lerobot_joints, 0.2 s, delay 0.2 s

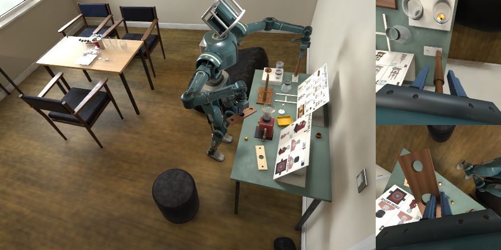R joints 80 87 -73 127 93 -96 -21, 329 -363 1091, 1 -1 -100, -88 48 -1, 11. L joints 74 60 -79 55 85 -83 0, 510 538 975, 0 0 -100, -10 100 0, 46. Torso joints 492. Base. Camera 684 -1340 2224, -41 51 -76, 86 50 -13
{"right_j1.pos": 80.4, "right_j2.pos": 86.9, "right_j3.pos": -73.4, "right_j4.pos": 126.7, "right_j5.pos": 93.3, "right_j6.pos": -95.9, "right_j7.pos": -21.3, "right_grip.pos": 10, "left_j1.pos": 73.7, "left_j2.pos": 60.0, "left_j3.pos": -79.0, "left_j4.pos": 54.7, "left_j5.pos": 85.2, "left_j6.pos": -82.8, "left_j7.pos": -0.1, "left_grip.pos": 41, "t1.pos": 492.0, "forward.pos": 0.0, "left.pos": 0.0, "turn_left.pos": 0.0}

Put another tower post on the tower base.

{"right_j1.pos": 80.5, "right_j2.pos": 86.9, "right_j3.pos": -73.4, "right_j4.pos": 126.7, "right_j5.pos": 93.3, "right_j6.pos": -95.9, "right_j7.pos": -21.3, "right_grip.pos": 0, "left_j1.pos": 73.7, "left_j2.pos": 60.1, "left_j3.pos": -78.9, "left_j4.pos": 54.8, "left_j5.pos": 85.2, "left_j6.pos": -82.8, "left_j7.pos": -0.1, "left_grip.pos": 0, "t1.pos": 492.0, "forward.pos": 0.0, "left.pos": 0.0, "turn_left.pos": 0.0}
